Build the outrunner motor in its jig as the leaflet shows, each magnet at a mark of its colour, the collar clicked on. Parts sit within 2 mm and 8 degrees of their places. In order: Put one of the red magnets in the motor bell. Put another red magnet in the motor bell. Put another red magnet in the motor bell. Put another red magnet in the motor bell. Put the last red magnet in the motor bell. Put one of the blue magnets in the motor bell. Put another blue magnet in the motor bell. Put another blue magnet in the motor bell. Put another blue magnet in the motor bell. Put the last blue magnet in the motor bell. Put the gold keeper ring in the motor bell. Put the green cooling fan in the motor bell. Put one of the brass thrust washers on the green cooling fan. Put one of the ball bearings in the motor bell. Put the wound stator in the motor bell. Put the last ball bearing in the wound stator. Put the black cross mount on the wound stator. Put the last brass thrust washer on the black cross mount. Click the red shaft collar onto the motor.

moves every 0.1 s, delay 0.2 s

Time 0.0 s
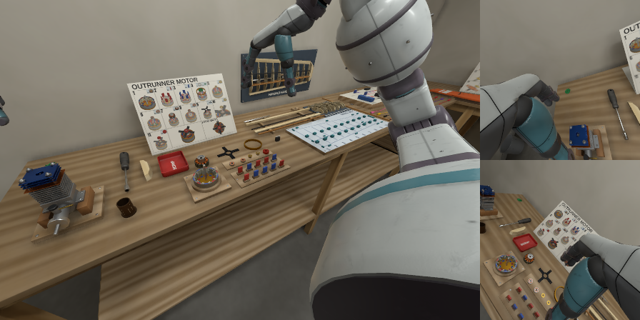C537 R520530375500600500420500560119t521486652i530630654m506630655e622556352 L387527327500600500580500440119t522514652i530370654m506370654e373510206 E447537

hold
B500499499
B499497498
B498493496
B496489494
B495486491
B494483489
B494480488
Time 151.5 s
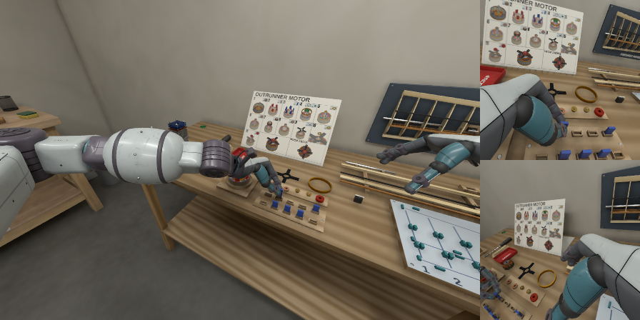C533 R606566343435574515523500597119t521486652i530630654m506630655e654512196 L533597360563574478468498405000t521452652i525432654m509447586e375550332 E529532

L469466515500509500500m500500496
L458482520499509499500
L452494523499510499500
L451499525500510500500m500498498
L452501524500509500500
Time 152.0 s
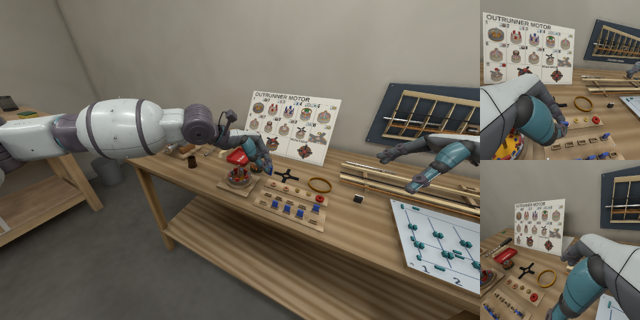C533 R606566343435574516523500597119t521486652i530630654m506630655e654512196 L520578365559575469455498411000t521452652i525432654m509446581e366542325 E529532

L454504522500508500500e483499482
L462511517500506500500
L474521512
L486527506500501501500
L495524502
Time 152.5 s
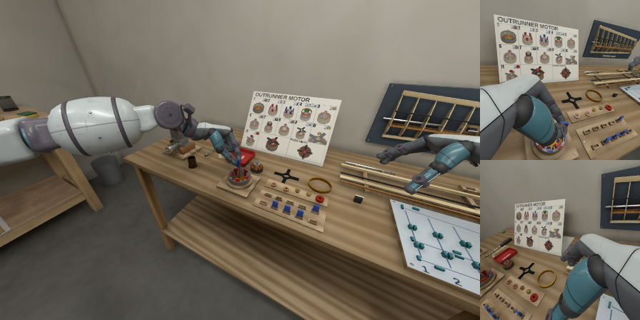C533 R606566343435574516523500597119t521486652i530630654m506630655e654512196 L496580377554574460442499419000t521452652i525432654m509444579e355543314 E529532

L500515500
L500507500
hold
L500500500
hold
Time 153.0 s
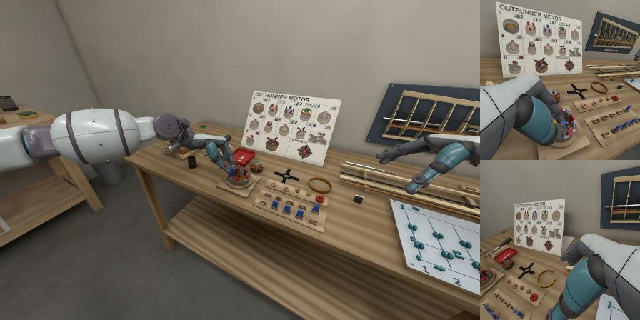C533 R606566343435574515523500597119t521486652i530630654m506630655e654512196 L492590378553575460441498419000t521452652i525432654m509444579e354545313 E529532

L500500499499500500500
L500500498498499499500
L500501498498498499500
L500504499
L500506500
L500507500t502489496
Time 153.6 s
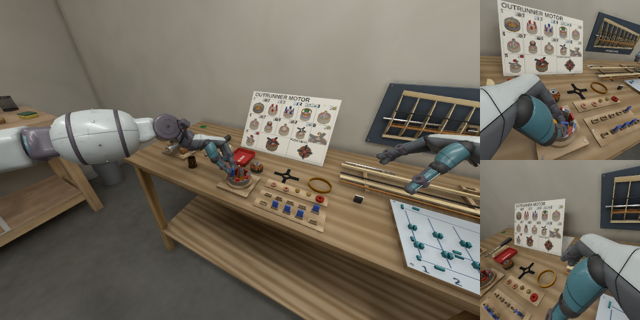C533 R606566343435574515523500597119t521486652i530630654m506630655e654512196 L492590378554573459442497418000t521452652i525432654m509444579e354545313 E529532

L500506500
L500505500
L499504499
L499503499
L499503499
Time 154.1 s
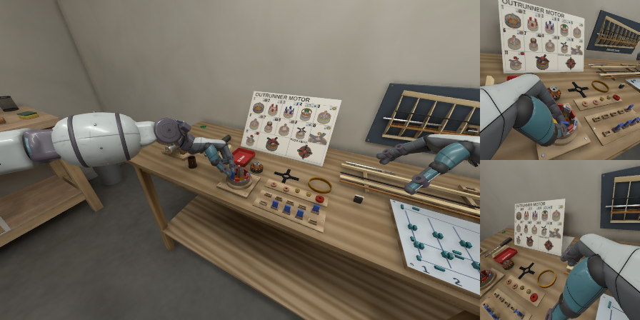C533 R606566343435574515523500597119t521486652i530630654m506630655e654512196 L492593378554573459442497418000t521452652i525432654m509444579e354545313 E529532

L499503499
L500504500
L500505500
L500506500
L500506500
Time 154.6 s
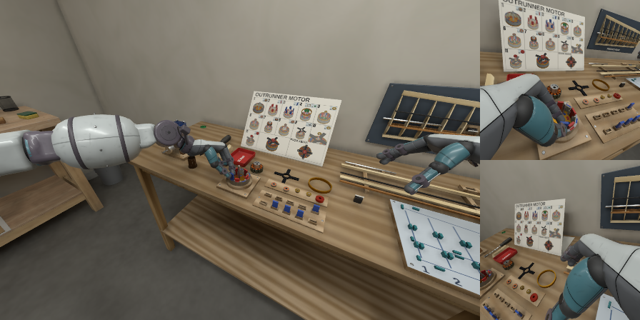C533 R606566343435574515523500597119t521486652i530630654m506630655e654512196 L492595377554573459442497418000t521452652i525432654m509444579e354545313 E529532

L500505500
hold
hold
L500500500
Lt503490497
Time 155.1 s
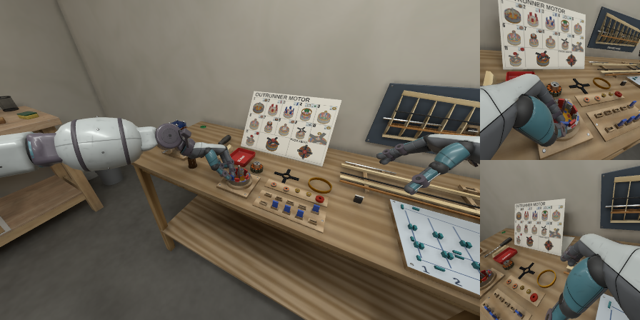C533 R606566343435574515523500597119t521486652i530630654m506630655e654512196 L492598378554573459442497418000t521452652i525432654m509444579e354546313 E529532

Lt502495498i501505498
Lt499500500i500500501
Lt500501500i500499500
hold
Lt500501500i500500499
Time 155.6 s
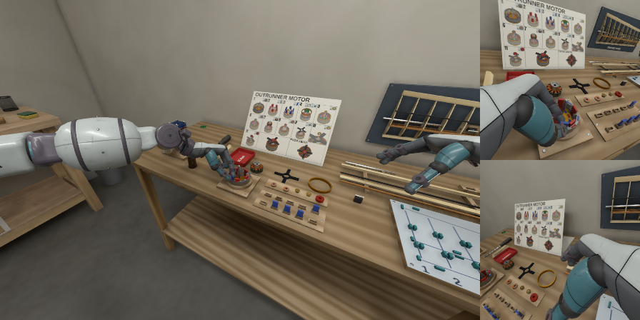C533 R606566343435574515523500597119t521486652i530630654m506630655e654512196 L492598378554573459442497418000t521453652i525431655m509444579e354546313 E529532

Lt500501500i500499500
Lt500502500i500498500
hold
hold
Li499499500m500502504
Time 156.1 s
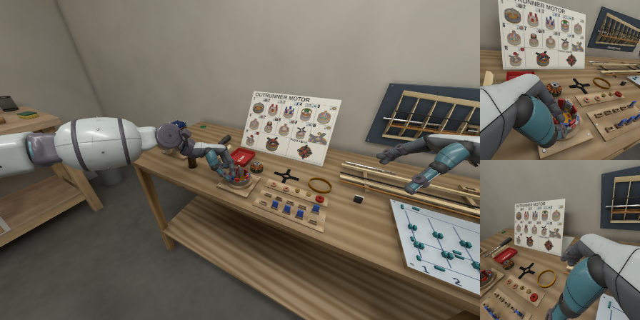C533 R606566343435574515523500597119t521486652i530630654m506630655e654512196 L492598378554573459442497418000t521455653i525429655m509444579e354546313 E529532

Lt500501500i499498500m500503506
Lm500499507
Lt500502500m500500505
L499496501t500502500i500498500
L497490502m500500503
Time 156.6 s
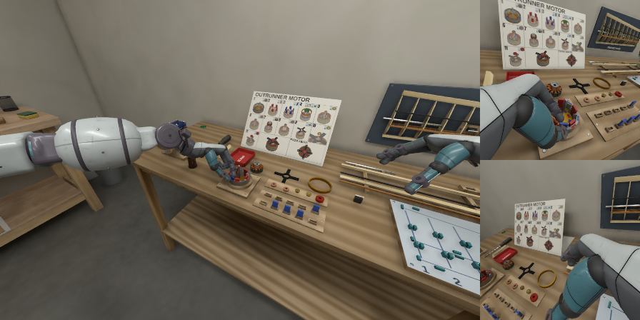C533 R606566343435574515523500597119t521486652i530630654m506630655e654512196 L492598378554573459442497418000t521456653i524427655m509446585e354546313 E529532

L496478502m500500503
L496465501
L505461495501499500500m500500503
L521468484500496500500m500500503
L534480473500493500500e505493507
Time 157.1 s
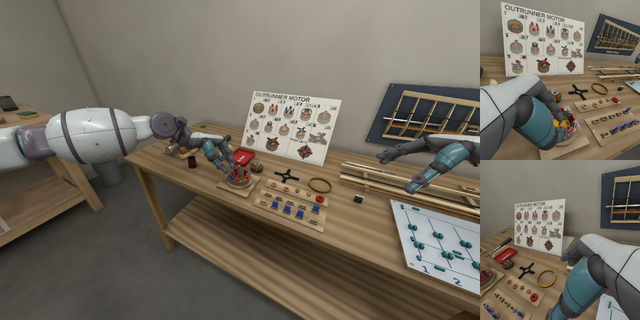C533 R606566343435574515523500597119t521486652i530630654m506630655e654512196 L491586378555573459443497418002t521458652i524425655m509446590e353545312 E529532

L541491468501491500500t500501501
L544497466501489500500
L544500465500488500500
L543503466500489500500
L541508468500490500500
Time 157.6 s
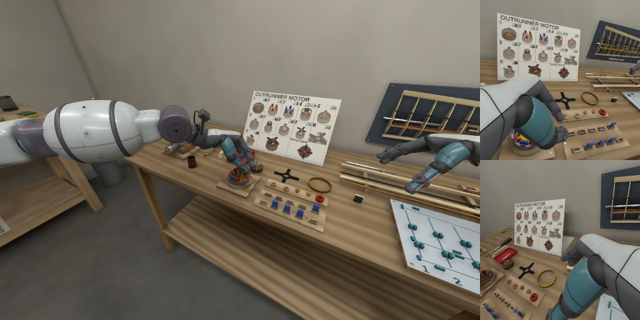C533 R606566343435574515523500597119t521486652i530630654m506630655e654512196 L510579363560574469456498410003t521459653i524425655m509446592e356542316 E529532

L533519475500493500500e525506523
L521533484e517509515
L510540492500499500500e509513508
L502539497e504514503
L500531500e502512501
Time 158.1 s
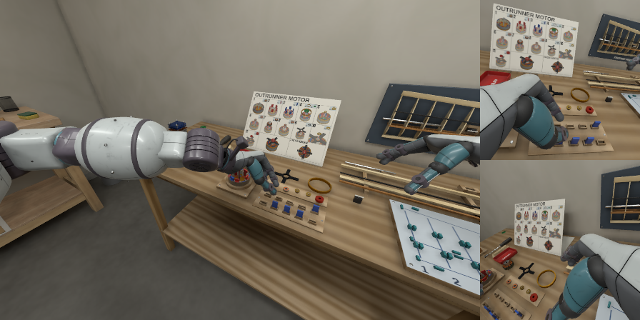C533 R606566343435574515523500597119t521486652i530630654m506630655e654512196 L527590351563574477468498405003t521459653i524425655m509446592e368546327 E529532

L499522501e501507500
L500514500
hold
hold
hold
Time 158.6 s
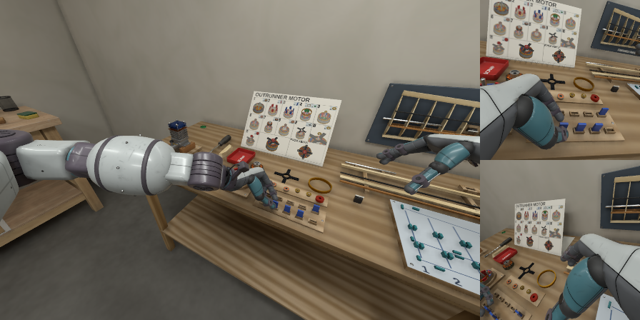C533 R606566343435574515523500597119t521486652i530630654m506630655e654512196 L528603350563574477468498405003t521459653i524425655m509446592e370550328 E529532

hold
Lt501497500
L499500500t500494500i500504500
hold
Lt500495500i500504500
Lt500495500i500504500
Lt500495500i500504501
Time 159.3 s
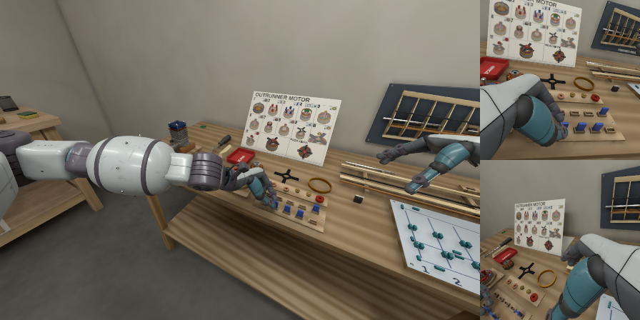C533 R606566343435574515523500597119t521486652i530630654m506630655e654512196 L527603350563574477468498405000t521455653i524428655m509446592e370550328 E529532

Lt500499500i500501500
Lt501495498i501505498m500500499
Lt501490496i502510495m500500496
Lt501487495i502512495
L500498501m500500496
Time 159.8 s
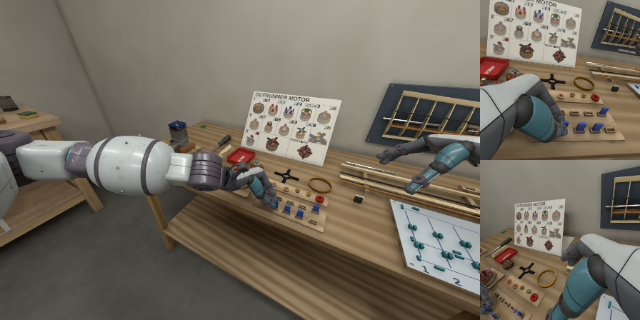C533 R606566343435574515523500597119t521486652i530630654m506630655e654512196 L527603350563574477468498405000t521452654i524430656m509446592e370550328 E529532

L500491501t501488496i502512496m500500496
L500481501500501500500m500500496
L500472501500506500500m500500496
L500467502500512500500m500500496
L499465507500516500500
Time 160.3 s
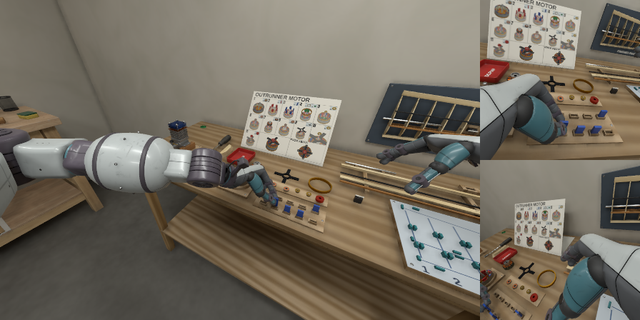C533 R606566343435574515523500597119t521486652i530630654m506630655e654512196 L527599350563574477468498405000t521450653i524431655m509446586e370549328 E529532

L497467511500518500500t502488496m500500496
L493474518500518500500
L490481523500518500500
L488488526499518500500m500498498e506497505
L488494527499518500500e510501508
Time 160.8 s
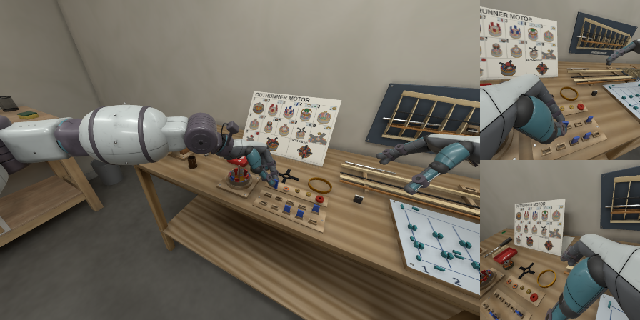C533 R606566343435574515523500597119t521486652i530630654m506630655e654512196 L525582354553575461443498418000t521451653i525431655m509446580e368542327 E529532

L488498528500518499500e513505510
L488500528500518499500
L487501528500518500500
L486502530500519500500
L485503532500518500500
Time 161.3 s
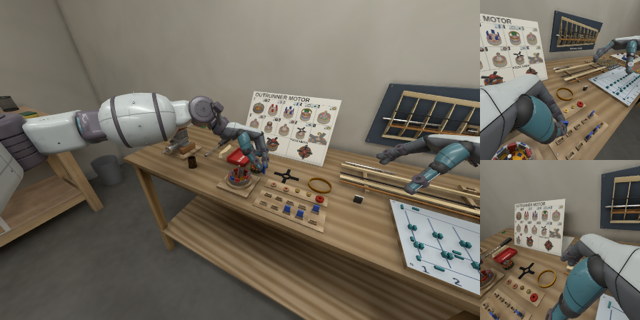C533 R606566343435574515523500597119t521486652i530630654m506630655e654512196 L518578368538574445419498442000t521451653i525431655m509444578e374544332 E529532

L484508532500517501500
L487517525500511501500e522505513
L493525515500505501500e511506506
L496524506e504507502
L499519502e501506500
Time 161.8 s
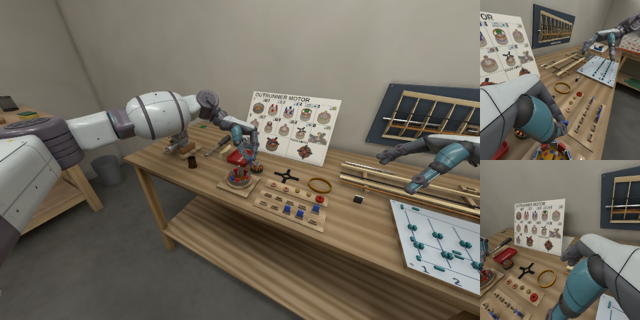C533 R606566343435574515523500597119t521486652i530630654m506630655e654512196 L510582384520574436405499468000t521451653i525431655m509444578e387548340 E529532

L500510500
hold
hold
L500500500
hold
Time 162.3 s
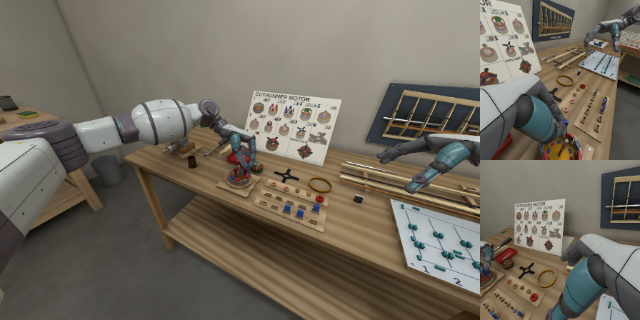C533 R606566343435574515523500597119t521486652i530630654m506630655e654512196 L509590385519574436405498469000t521451653i525431655m509444578e388550340 E529532

L499502500501499500500
L498505499
L498506499
L499506500
L500505500
L501504500
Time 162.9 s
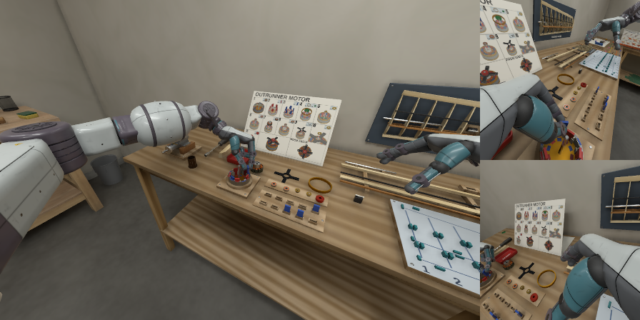C533 R606566343435574515523500597119t521486652i530630654m506630655e654512196 L508592385519575437405498469000t521451653i525431655m509444578e387550340 E529532

L502503500
L502503500
L501503500
L500504500
L500505500
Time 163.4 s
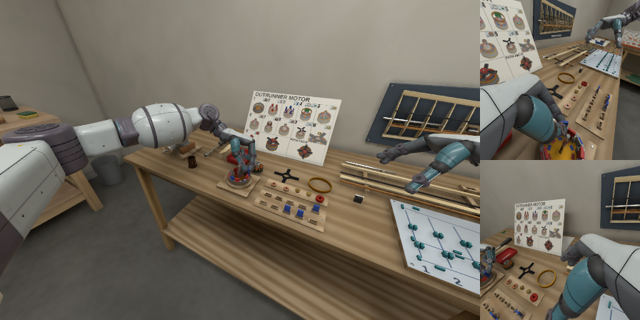C533 R606566343435574515523500597119t521486652i530630654m506630655e654512196 L508594385519575437405498469000t521451653i525431655m509444578e387551340 E529532

L499506500
L499506500
L499505500
L500503500
hold
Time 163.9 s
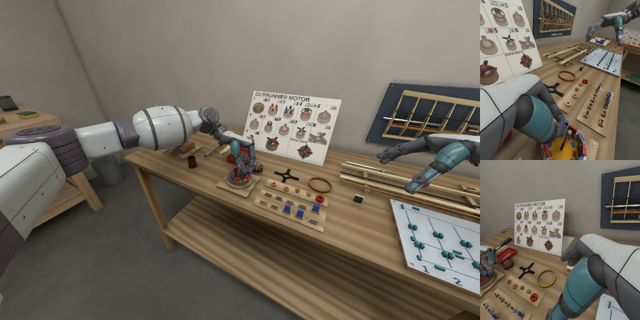C533 R606566343435574515523500597119t521486652i530630654m506630655e654512196 L508597385519575437405498469000t521451653i525431655m509444578e387553340 E529532

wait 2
Lt502494498i501506498
Lt500499500i500501500
Lt500501500i500499500
hold
Lt500501500i500499500
